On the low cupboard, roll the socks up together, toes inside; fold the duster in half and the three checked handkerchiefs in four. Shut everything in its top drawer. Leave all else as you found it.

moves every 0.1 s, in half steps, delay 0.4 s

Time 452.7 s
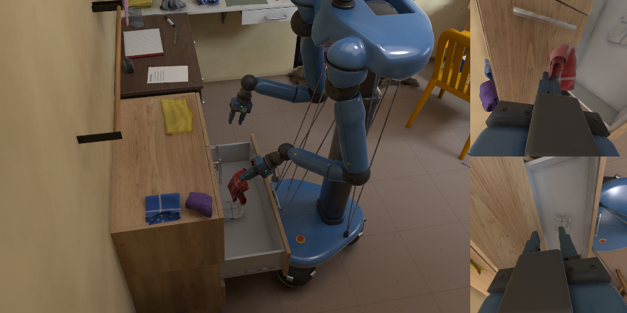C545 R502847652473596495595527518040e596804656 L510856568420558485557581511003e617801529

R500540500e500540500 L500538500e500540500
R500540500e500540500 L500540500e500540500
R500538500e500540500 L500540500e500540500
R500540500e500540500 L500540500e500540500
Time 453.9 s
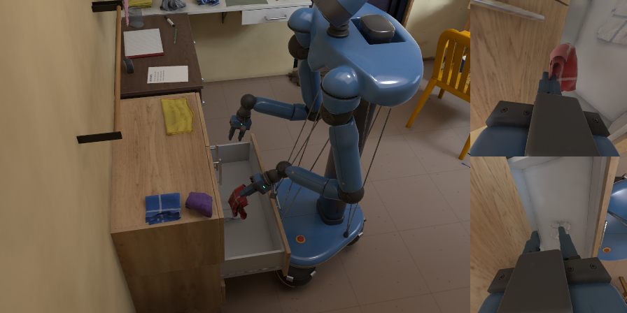C545 R502874652473596495595527518040e596831656 L510883568420558485557581511003e617828529

R500534500e500540500 L500534500e502540500
R500526500e498540500 L500526500e502538498
R500518500e498530500 L500518500e502528498
R500510500 L500508500
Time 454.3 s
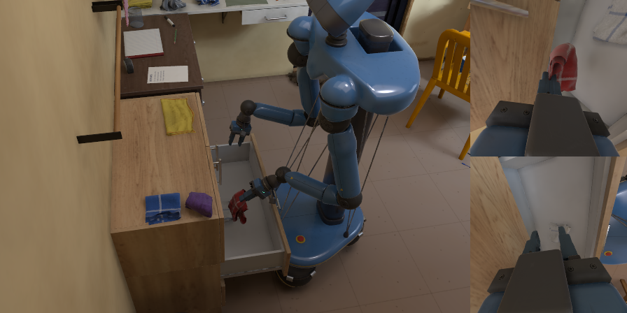C545 R502881652473596495595527518040e596840656 L510891568420558485557581511003e617837529

R500502500
hold
L500502500
hold
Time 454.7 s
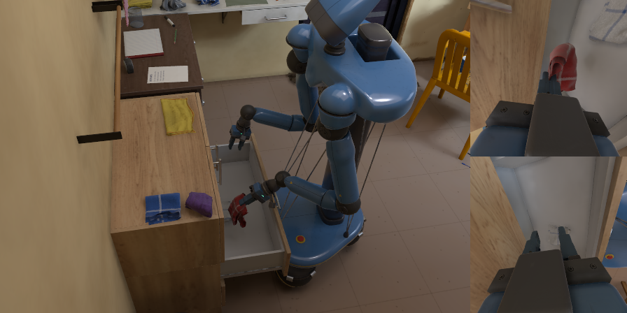C545 R502889652473596495595527518040e596848656 L509898568420558485557581511003e617845528

hold
L480516496501500496500
L461532491502500490500
L455538490502500488500
L459538490502500490500
